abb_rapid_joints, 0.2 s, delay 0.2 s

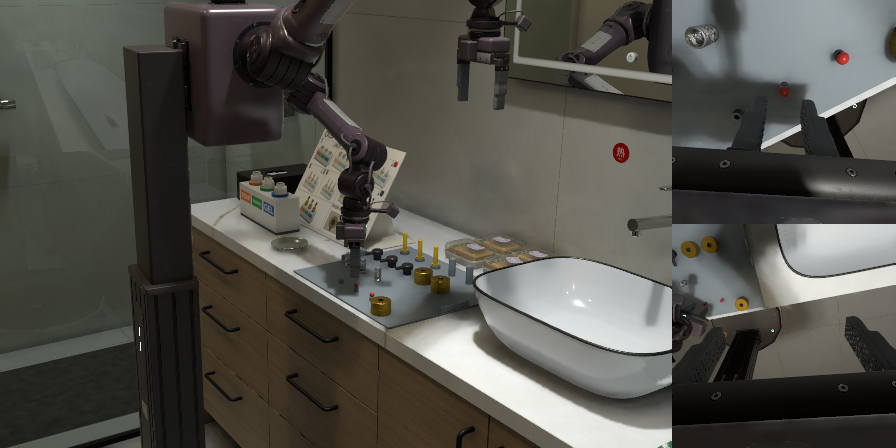R joints -22 139 31 102 -78 43 130, 460 -319 498, 0 0 -100, 0 -100 0, 110. L joints 63 9 -106 87 -68 -25 -44, 342 -19 63, 0 0 -100, -51 -86 0, 30. Torso joints 884. Base. Camera -519 -1685 746, 42 86 -29, 90 -44 0
T_ROB_R: MoveAbsJ [-21.8,138.8,30.9,102.3,-77.8,42.9,130.0], vmax, fine, tool0;
T_ROB_R: g_MoveTo 110.0;
T_ROB_L: MoveAbsJ [63.4,9.0,-106.2,87.0,-67.7,-25.4,-43.7], vmax, fine, tool0;
T_ROB_L: g_MoveTo 30.5;
Set_torso [884.3];
Set_base [0.0,0.0,0.0];

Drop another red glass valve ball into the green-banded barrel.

T_ROB_L: MoveAbsJ [61.3,7.4,-107.9,81.8,-64.2,-25.3,-47.3], vmax, fine, tool0;
T_ROB_L: g_MoveTo 9.5;
